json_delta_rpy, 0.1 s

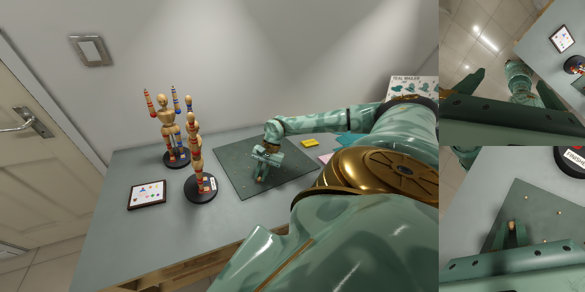R 273 -437 43, -11 41 -91, 96 26 0, 16. L 417 200 380, 0 0 -100, 0 -100 0, 110. Base. Head -46 42. Camera 137 -60 547, 52 -53 -67, -72 -70 0

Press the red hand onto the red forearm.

{"right": {"position": {"x": 4.7, "y": -0.4, "z": 11.4}, "rotation": {"roll": 0.0, "pitch": 0.1, "yaw": -0.5}, "grip": 0.00}}
